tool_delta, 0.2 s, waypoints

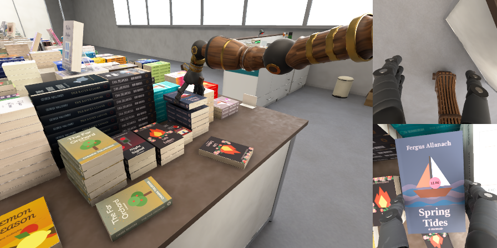R 5 327 912, -22 95 20, 74 3 67, 118, tips 0 -73 145, 23 62 147, 0 63 147, -23 63 146. L -243 379 -164, 0 100 0, 4 0 100, 126, tips 0 76 145, 23 -74 147, 0 -74 147, -23 -74 147. Camera 510, -1 46 89, 100 1 0

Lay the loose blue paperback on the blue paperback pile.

R495501512500500500486t500524505i500486502m500485502r500484502 L500500500500500500500
